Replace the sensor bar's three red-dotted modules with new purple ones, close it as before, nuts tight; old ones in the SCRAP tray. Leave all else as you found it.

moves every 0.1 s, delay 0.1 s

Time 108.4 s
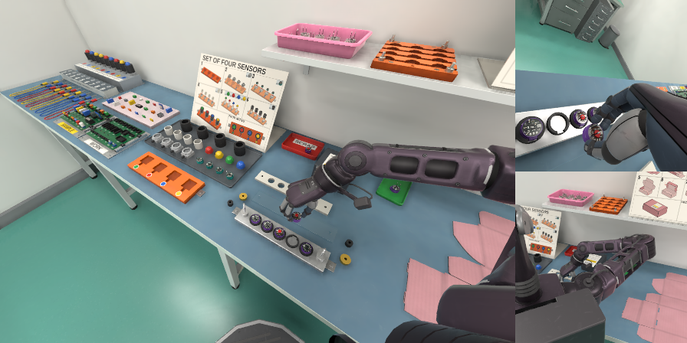C547 R527609316500600501400500492020t513523604i520555605m505556605r492534551l483533546e604551285 E488546

R511486559502533500500t501508498m500496499e495490506
R511490559502533500500t501509498i499495499r499501499l500501499e492489509
R512493561502534501500r499501498
R512495562502535501500l500501499
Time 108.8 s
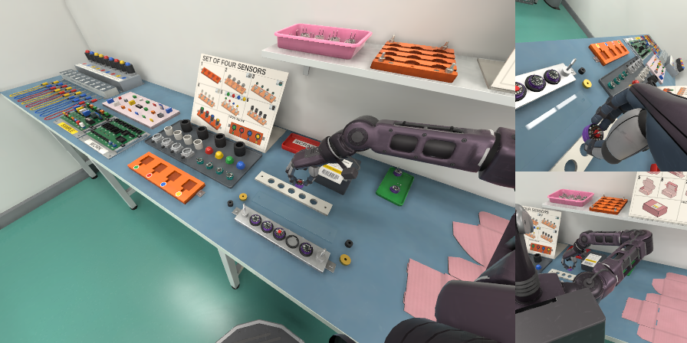C547 R532604340500600502407499536019t513523604i519555606m505555605r492535549l482534545e602547287 E488546

R511498562503535501500r500501498l500501499
R511501561503534501500l500501499
R511503560503533501500
R512505561502534501500
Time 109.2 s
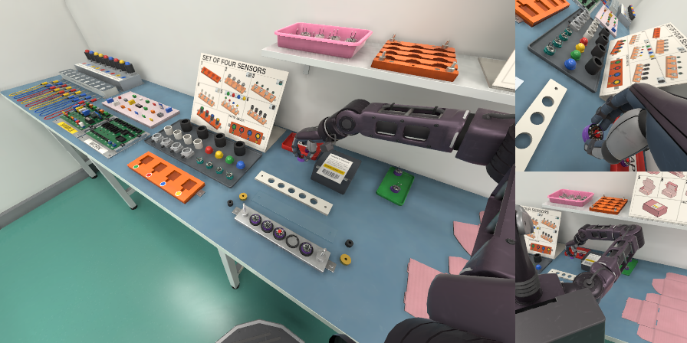C547 R536603364499600504434496575019t513523604i519555606m505555605r492536547l482535543e595544295 E488546

R511508561502534501500
R511512560503534501500
R510517557503532501500
R510522552503529501500
